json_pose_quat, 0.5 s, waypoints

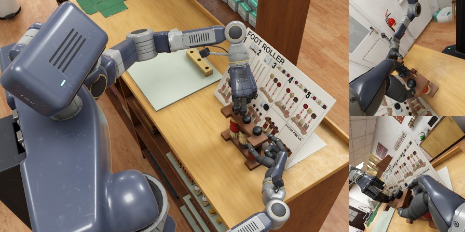R 512 1 996, -12 99 0, 99 12 -1, 34, tips 15 12 124, 15 78 125, 6 45 63, -10 43 56, -22 42 51. L 509 137 1032, 0 0 -100, 29 96 0, 39, tips 18 -20 124, 23 -73 125, 6 -76 126, -10 -41 59, -22 -41 53. Base. Camera 90 -535 1972, 18 60 -78, 91 -40 -10
{"right": {"position": [0.512, 0.001, 0.996], "rotation": [0.531, -0.470, -0.529, -0.466], "gripper": 0.034, "thumb": [0.015, 0.012, 0.124], "index": [0.015, 0.078, 0.125], "middle": [0.006, 0.045, 0.063], "ring": [-0.010, 0.043, 0.056], "little": [-0.022, 0.042, 0.051]}, "left": {"position": [0.509, 0.137, 1.032], "rotation": [0.001, 0.149, 0.989, -0.001], "gripper": 0.039, "thumb": [0.018, -0.020, 0.124], "index": [0.023, -0.073, 0.125], "middle": [0.006, -0.076, 0.126], "ring": [-0.010, -0.041, 0.059], "little": [-0.022, -0.041, 0.053]}, "base": [0.000, 0.000, 0.000]}

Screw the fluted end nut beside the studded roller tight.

{"right": {"rotation": [0.532, -0.469, -0.530, -0.466], "gripper": 0.049, "thumb": [0.015, 0.002, 0.124], "index": [0.015, 0.090, 0.125], "middle": [0.006, 0.044, 0.068], "ring": [-0.010, 0.041, 0.060], "little": [-0.022, 0.040, 0.054]}, "left": {"position": [0.480, 0.197, 1.094], "rotation": [0.001, 0.148, 0.989, 0.000], "gripper": 0.070, "thumb": [0.015, -0.004, 0.124], "index": [0.023, -0.090, 0.125], "middle": [0.006, -0.090, 0.125], "ring": [-0.010, -0.041, 0.064], "little": [-0.021, -0.039, 0.059]}}
